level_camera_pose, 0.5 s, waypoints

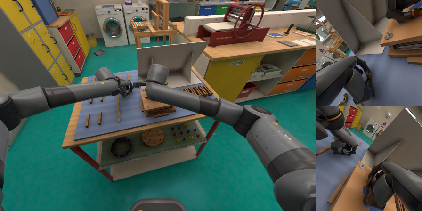R -31 447 498, 0 100 1, -11 -1 99, 4, tips 17 31 107, 25 58 109, 6 43 74, -13 40 66. L -197 510 575, -5 100 4, -42 2 -91, 1, tips 18 -33 107, 25 -57 107, 6 -45 63, -14 -42 56. Base. Head 0 47. Camera 521, 0 73 68, 100 0 0
R492612374500600501489499599004t500500500i500500500m500500500r500500500 L451628394495600504458502409001t500500500i500500500m500500500r500500500 B500500500 E500500

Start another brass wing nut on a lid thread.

R493612375500600500489500599000t501507497i499492496m500500498r500500497 L451628394495600504458502409000t501493498i499509495m500500501r500501500 E501500
